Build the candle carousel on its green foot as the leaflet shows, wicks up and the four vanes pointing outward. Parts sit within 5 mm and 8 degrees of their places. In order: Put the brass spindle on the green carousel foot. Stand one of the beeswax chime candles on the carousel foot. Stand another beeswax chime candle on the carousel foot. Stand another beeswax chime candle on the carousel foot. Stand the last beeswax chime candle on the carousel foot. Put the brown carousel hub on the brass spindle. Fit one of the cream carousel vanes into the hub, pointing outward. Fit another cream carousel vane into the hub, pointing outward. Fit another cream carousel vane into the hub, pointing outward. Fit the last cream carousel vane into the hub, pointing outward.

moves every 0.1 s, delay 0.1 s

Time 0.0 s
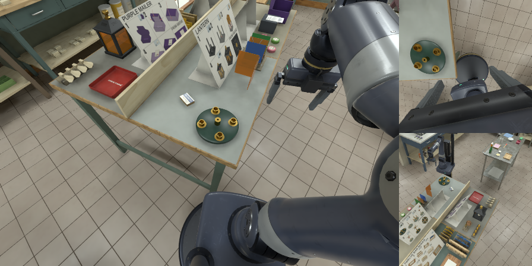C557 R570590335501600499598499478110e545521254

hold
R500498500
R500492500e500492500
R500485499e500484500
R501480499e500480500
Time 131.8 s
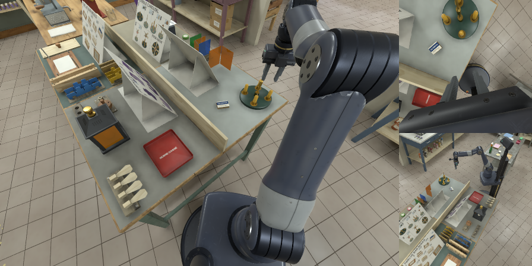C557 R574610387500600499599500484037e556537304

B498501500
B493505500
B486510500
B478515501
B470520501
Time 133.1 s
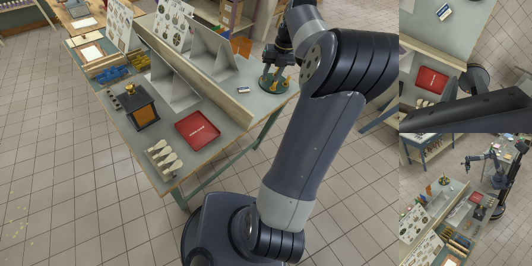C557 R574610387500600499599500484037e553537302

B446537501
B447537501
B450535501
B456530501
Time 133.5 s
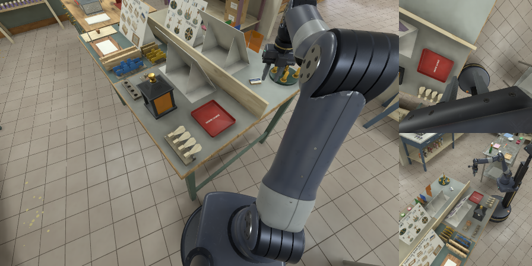C557 R574610387500600500599500484037e554537303

B461527501
B467523501
B473519501
B481513501
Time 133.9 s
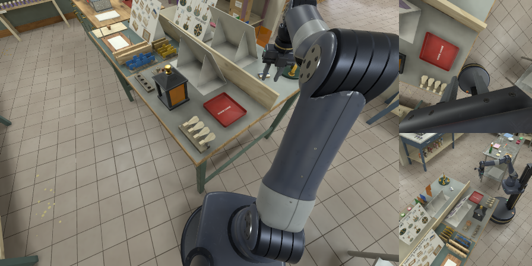C557 R574610387500600500599500484037e556537304

B488508500
B494504500
B498506500
B498515500
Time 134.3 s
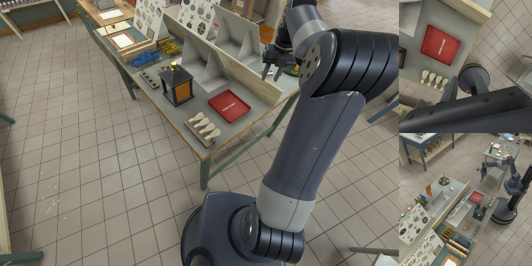C557 R574610387500600500599500484037e556537305

B495527500
B492538500
B491546500
B490553499
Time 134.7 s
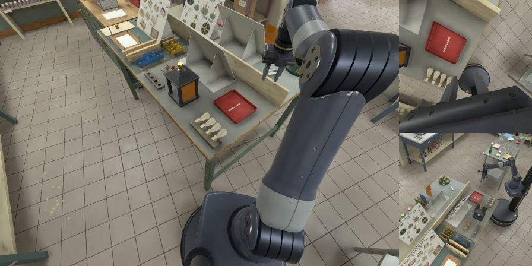C557 R574610387500600499599500484037e553537305

B488560499
B487563500
B487563500
B488563500
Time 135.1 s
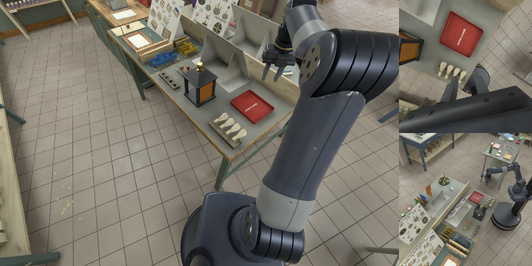C557 R574610387500600500599500484037e553537305

B488560500
B489556500
B490549499
B492540499
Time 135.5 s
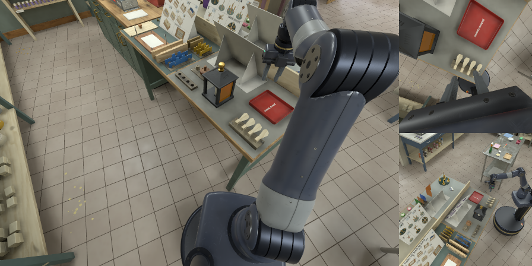C557 R574610387500600499599500484037e554537305

B494529500
B497519500
B499509500
B503506500
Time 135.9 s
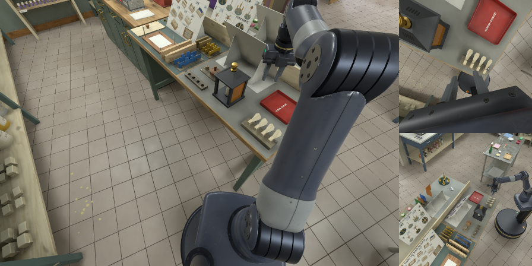C557 R575610387500600500599500484037e557537305

B510510501
B517519501
B524528502
B531536502
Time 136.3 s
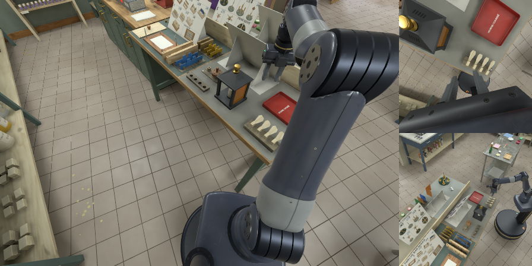C557 R574610387500600500599500484037e554537307

B535541502
B539545502
B541547503
B543550503
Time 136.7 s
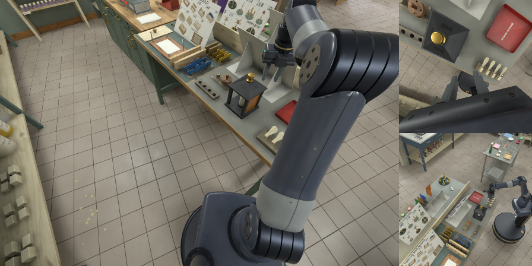C557 R574610387500600500599500484037e554537308

B542548502
B540547502
B538544503
B532537502
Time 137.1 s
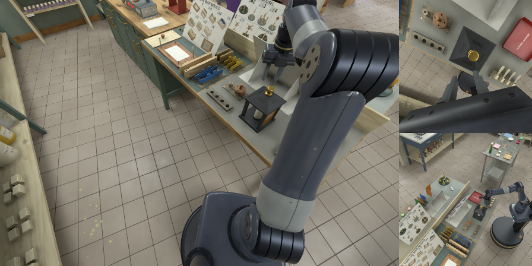C558 R574610387500600499599500484037e555537306

B527531501
B521525501
B514516501
B507507501
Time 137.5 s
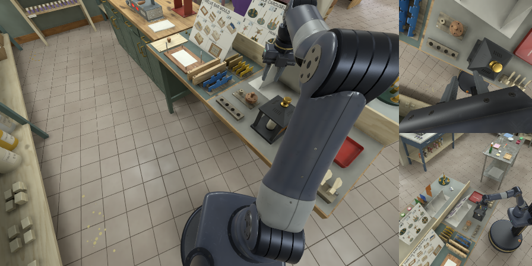C558 R574610386500600499599500484037e556537304

hold
hold
hold
hold
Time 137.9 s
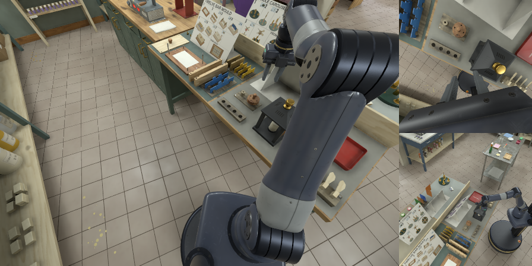C557 R574610387500600500599500484037e556537305

hold
hold
R503504508
R505512519
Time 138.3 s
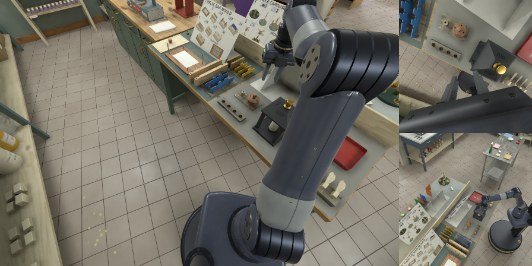C557 R575611389500600500599500484037e557538306

R507527528
R509540534
R510548536
R509549535
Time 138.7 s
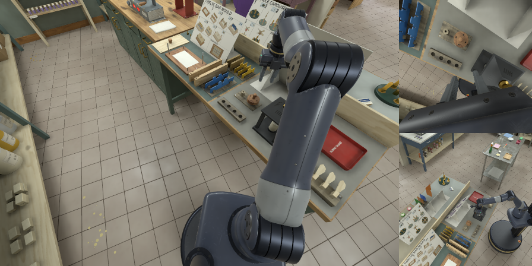C557 R578627402500600499599500484037e560552321

R508549533
R508549532
R507544526
R505539519
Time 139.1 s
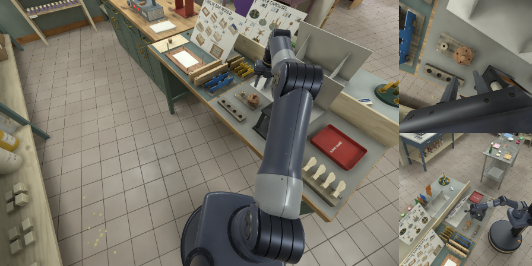C558 R582649416500600499599500484037e563573335

R503529511502500500500
R501519505
R501509501
hold
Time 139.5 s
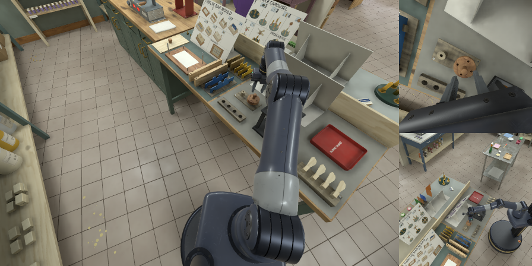C557 R582658419500600500599500484037e564581338

hold
R500499499
R500500500
R499507500
R498515500499500500500
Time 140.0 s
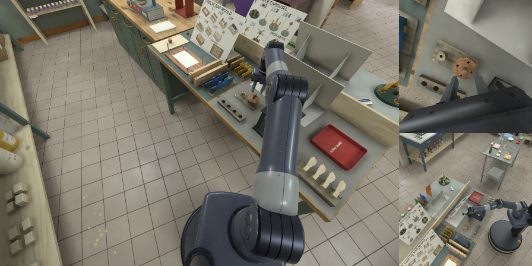C557 R582659420500600500599500484037e564582338

R499520500
R500520500
R500516499
R500510499
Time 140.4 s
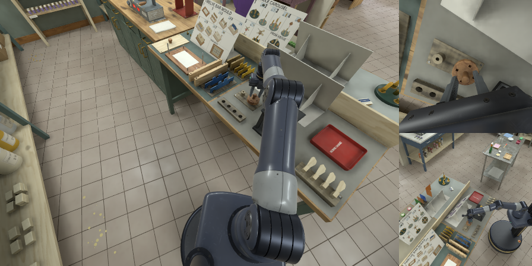C557 R582668420500600499599500484037e564587340

R500505499
hold
hold
R501499499500500500463
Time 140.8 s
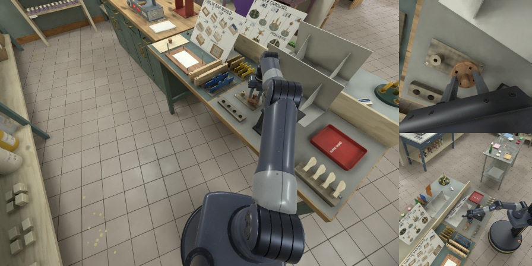C557 R582670420500600499599500484037e564588340

hold
R500499499
hold
hold
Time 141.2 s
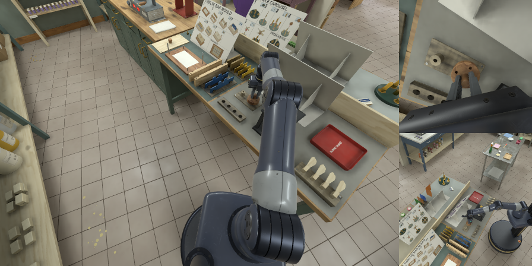C557 R582670420500600499599500484018e564588340

hold
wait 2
R500494499
R500488498
R500483498
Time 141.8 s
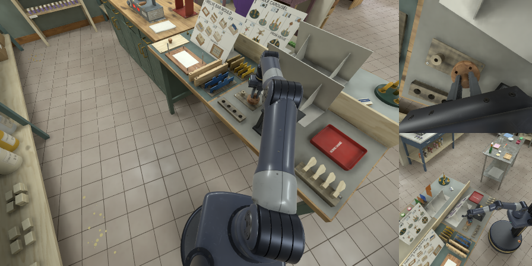C558 R582667420500600499599500484018e564586340

R501480499
R501476499
R501473498
R501466497500503500500
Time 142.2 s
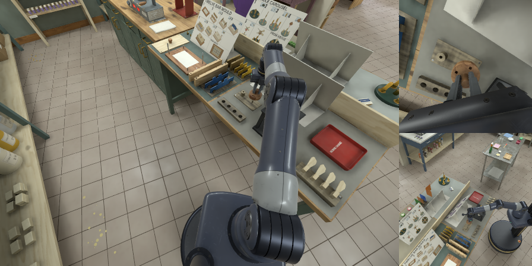C557 R582658420500600499599500484018e564582338

R503458495500506500500
R507451490500509500500
R512447484500511501500
R518446477500514501500
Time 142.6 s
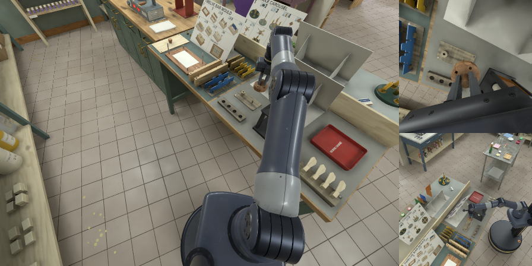C558 R585637416500600500596500471018e565572333

R524452471500516500500
R529459465500516500500
R533465459500517500500
R535473457499518500500
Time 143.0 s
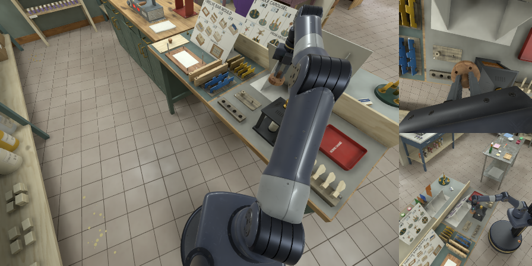C557 R597618402499600500586501448018e569555321

R536479456499518500500
R539484454500518500500
R539487453500518500500
R539489453500517500500
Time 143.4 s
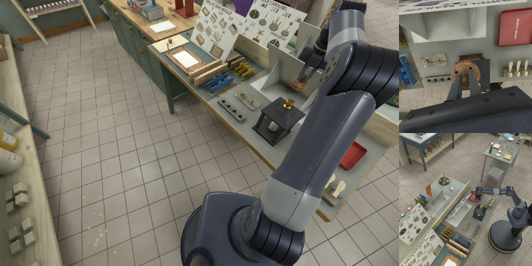C557 R614611382499600501568501427018e574544307

R539490454500515500500
R538491454499513500500
R537493455499512500500
R534495459500509499500
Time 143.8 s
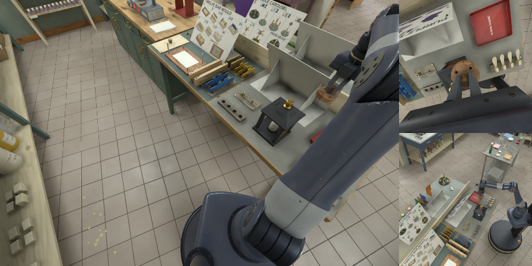C557 R631607362499600500551501414018e578538296

R528498466500506499500
R520502476
R512506485
R505504493
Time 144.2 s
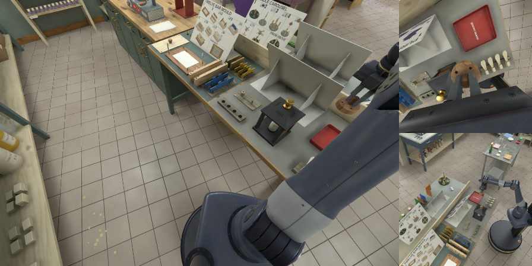C557 R640608351499600500546501411018e581537291

hold
hold
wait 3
R499500500
hold
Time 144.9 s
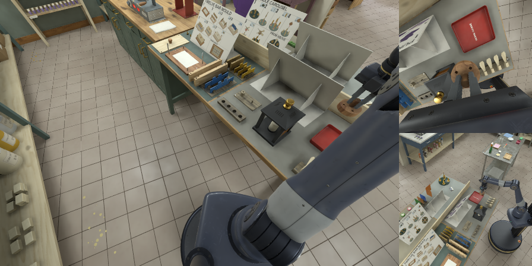C557 R641609351500600500546500411018e581537291

hold
hold
B499499501
B495494503
B488487506
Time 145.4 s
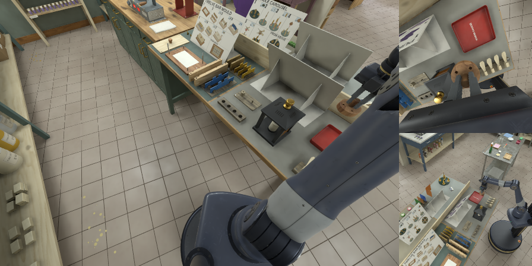C558 R641609351500600500546500411018e581537290

B482480509
B477475513
B472469516
B467464518
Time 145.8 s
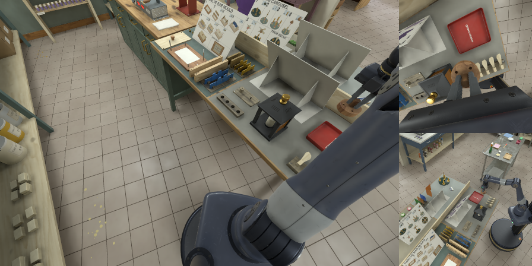C557 R641609350500600500546500411018e581537290

B463459520
B460455522
B458453523
B457451524
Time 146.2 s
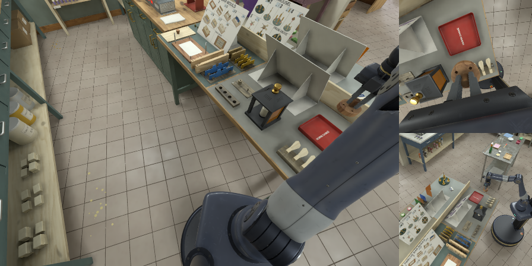C557 R640609351500600500546500411018e581537291

B455449525
B454448525
B454449525
B457451524
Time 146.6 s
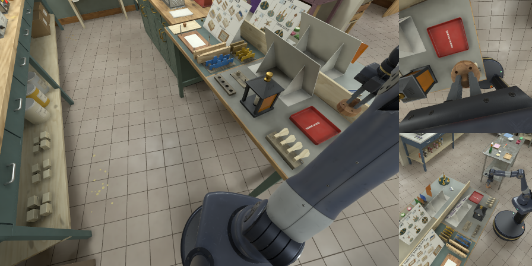C557 R640609351500600500546500411018e581537291

B459454523
B461456522
B464460520
B468465517
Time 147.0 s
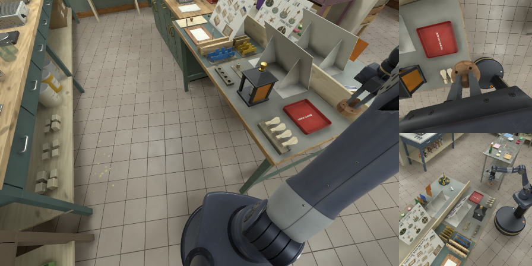C557 R640609351500600500546501411018e581537291

B473471515
B479477512
B485483508
B490489505
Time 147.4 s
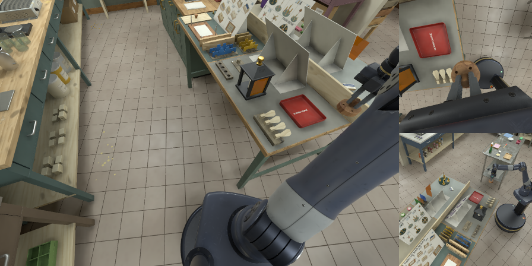C557 R640609351500600500546501411018e581537291

hold
B500496501
B503493502
B505488503
